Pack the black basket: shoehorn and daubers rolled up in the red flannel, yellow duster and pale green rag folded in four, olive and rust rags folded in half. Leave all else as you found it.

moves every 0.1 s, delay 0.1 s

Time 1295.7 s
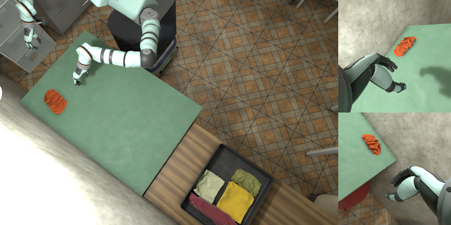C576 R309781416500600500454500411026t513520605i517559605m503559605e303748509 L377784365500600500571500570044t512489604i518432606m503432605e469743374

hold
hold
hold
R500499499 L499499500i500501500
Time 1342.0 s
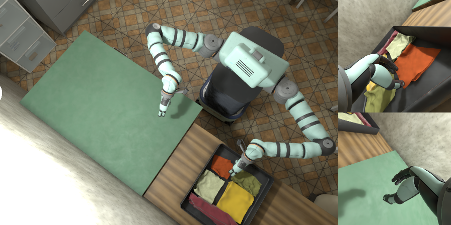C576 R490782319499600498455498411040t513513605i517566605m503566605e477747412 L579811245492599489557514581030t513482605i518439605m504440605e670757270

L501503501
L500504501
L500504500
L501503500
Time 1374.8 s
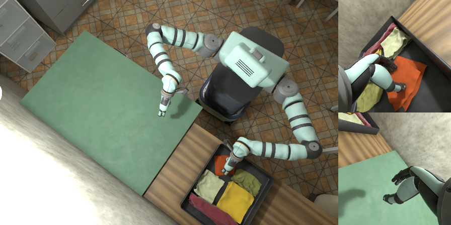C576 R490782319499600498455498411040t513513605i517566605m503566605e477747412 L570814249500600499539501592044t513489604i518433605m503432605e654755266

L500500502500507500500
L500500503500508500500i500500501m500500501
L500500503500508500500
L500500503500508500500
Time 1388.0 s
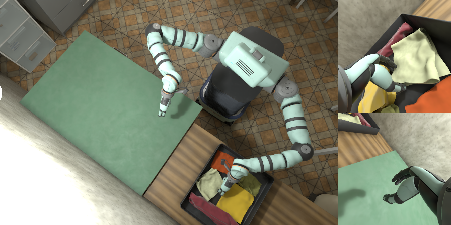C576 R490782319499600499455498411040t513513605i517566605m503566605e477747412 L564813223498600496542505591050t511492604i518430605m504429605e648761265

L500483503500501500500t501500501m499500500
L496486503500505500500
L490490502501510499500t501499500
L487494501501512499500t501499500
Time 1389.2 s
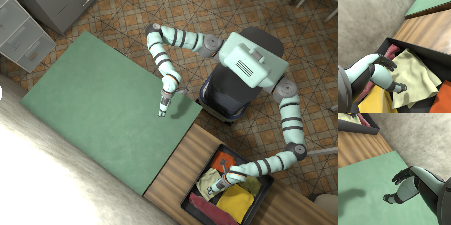C576 R490782319499600498455498411040t513513605i517566605m503566605e477747412 L551808224500600500574500567050t512492605i518430605m503429605e640762265

hold
hold
L501501501
L501503501
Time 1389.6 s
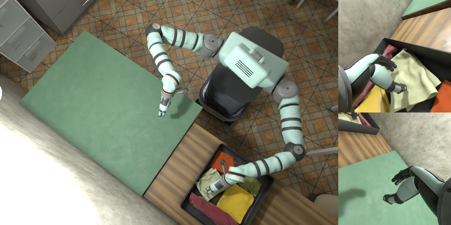C576 R490782319499600498455498411040t513513605i517566605m503566605e477747412 L551809225500600500575500566050t512492605i518430605m503429605e639763264

L501504501
L501504501
L501504501
L501504501
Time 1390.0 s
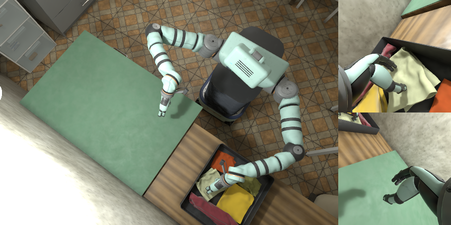C576 R490782319499600498455498411040t513513605i517566605m503566605e477747412 L551811225500600500575500566050t512492605i518430605m503429605e640764264

L501503501
L501503501
hold
hold
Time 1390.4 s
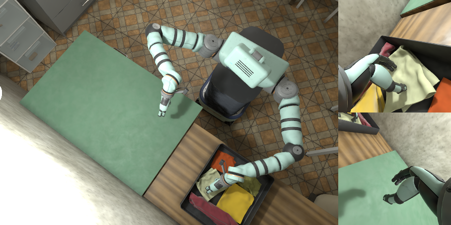C576 R490782319499600498455498411040t513513605i517566605m503566605e477747412 L551813225500600500575500566050t512492605i518430605m503429605e640765264

L500501500500501500500i500500501m501500500
hold
L501501501
L501501501500499500500
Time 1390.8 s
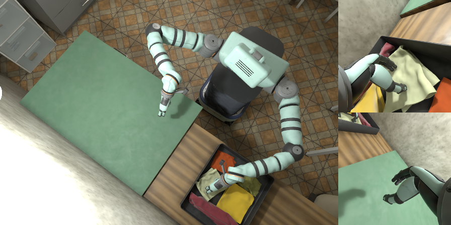C576 R490782319499600498455498411040t513513605i517566605m503566605e477747412 L551813224500600499576501565050t512492605i518430606m504430605e639765264

L500501501500496500500
L500501500500494500500i500499500
L500501500500493500500
L499501500500492500500
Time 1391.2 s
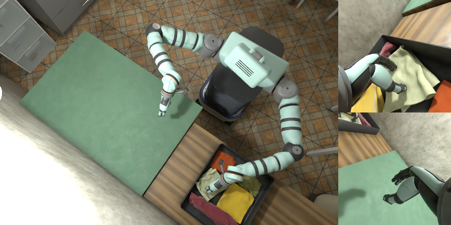C576 R490782319499600498455498411040t513513605i517566605m503566605e477747412 L551813224500600499571501570050t512492605i518430606m504429605e639764264

L499501500500492500500t502499499m499500500
L499501500500493500500i500499499
L499501500500493500500
L500500499500492500500t501500500
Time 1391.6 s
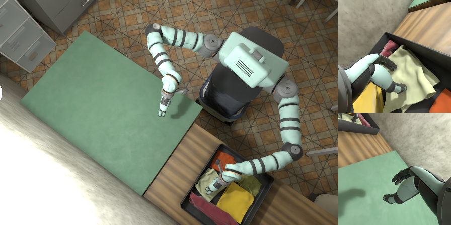C576 R490782319499600498455498411040t513513605i517566605m503566605e477747412 L550813224499600499563501577049t513492604i518430605m503430605e636764265

L500500499500492500500i500498500
L499501500500492500500m500499501
L499500500500492500500t501499501
L499500500500492500500
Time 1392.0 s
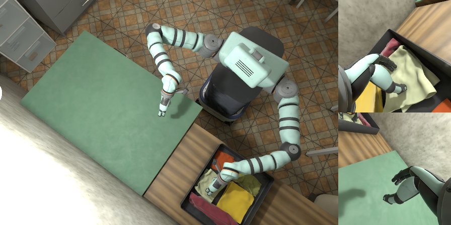C576 R490782319499600498455498411040t513513605i517566605m503566605e477747412 L549813224499600499554501584051t513492604i518429605m503430605e634763265

L499501499500492500500
L499501499500493500500
L500501500500496500500
Li500500501
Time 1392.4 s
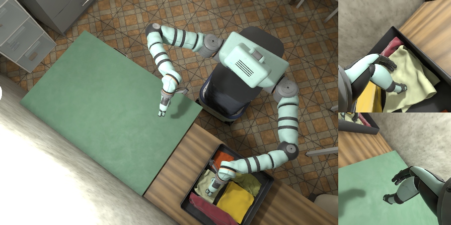C576 R490782319499600498455498411040t513513605i517566605m503566605e477747412 L548813223499600499545501590050t513492605i518429605m503430605e632763265

hold
Lm500499500
L501499500t501502500i501497500m500496500
L501491501t501505500i501494500m500493500
L502481502t500506500i500493499m500492500e498490502
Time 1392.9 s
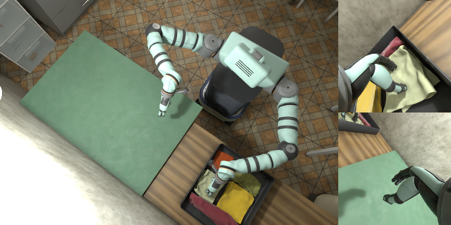C576 R490783319499600499455498411040t513513605i517566605m503566605e477747412 L548812223500600499544501590054t513494605i518427606m503426605e632762265

L503474503500501500500i500496499m500496500
L505472506499502500500t499502500i499500500m500500499
L509476509499503501500t499500500m500502500
L512478510499504501500
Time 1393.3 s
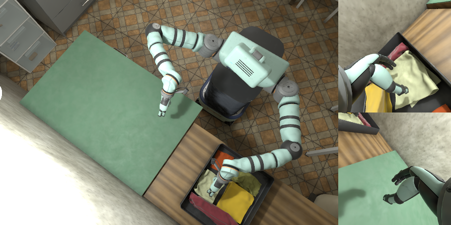C576 R490782319499600498455498411040t513513605i517566605m503566605e477747412 L550801225499600498547502588062t513498605i518424605m503423605e635756266

L514480512499505500500t500499500i500501500
L515480513499505500500
L515481514500505501500
L515481514500505501500
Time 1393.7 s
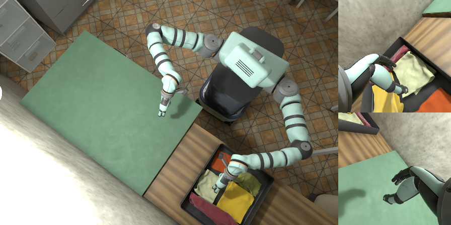C576 R490782319499600498455498411040t513513605i517566605m503566605e477747412 L556793231498600496553505585060t513497605i518425606m503424605e644752266

L515482513500505500500
L515482513499505500500
L515482514499505501500
L516482515500505501500
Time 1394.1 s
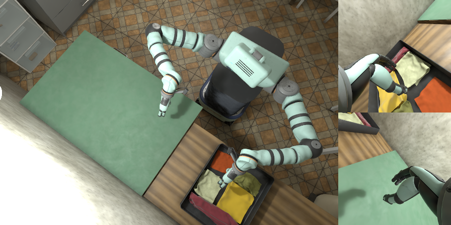C576 R490782319499600498455498411040t513513605i517566605m503566605e477747412 L563785236496600494559507580060t513497605i518425606m503424605e653749268

L516484515500505500500
L517487516499504500500
L518490518499504501500
L518492518500504501500
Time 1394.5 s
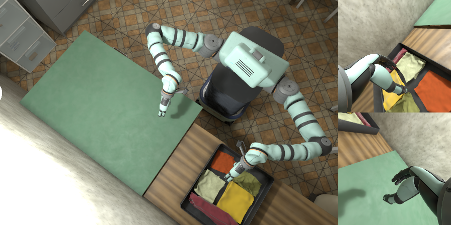C576 R490782319499600498455498411040t513513605i517566605m503566605e477747412 L570780243494600493565509576060t513497605i518425606m503424605e662747270

L518493518500504500500
L519493519500504500500
L519493519500504501500
L519493518499504501500
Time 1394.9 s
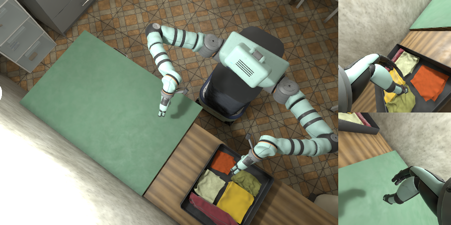C576 R490782319499600498455498411040t513513605i517566605m503566605e477747412 L578777251493599492569511572060t513497605i518425606m503424605e672747274

L519494518499504501500
L518494519500504501500
L518493518500504500500
L518493518500504500500
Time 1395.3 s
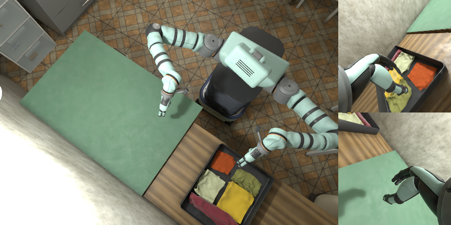C576 R490782319499600498455498411040t513513605i517566605m503566605e477747412 L586775259491599491573513567060t513497605i518425606m503424605e681746279

L516494517500504501500
L514495514500503501500
L508497508
hold
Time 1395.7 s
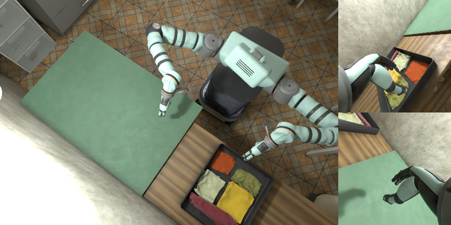C576 R490782319499600498455498411040t513513605i517566605m503566605e477747412 L591774265489599491576514564060t513497605i518425606m503424605e688747283

L500498501
hold
hold
hold
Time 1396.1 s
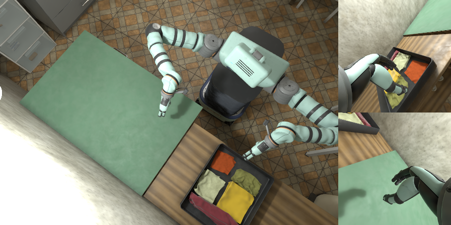C576 R490782319499600498455498411040t513513605i517566605m503566605e477747412 L591774265489599491576514564060t513497605i518425606m503424605e688747283

hold
hold
hold
hold
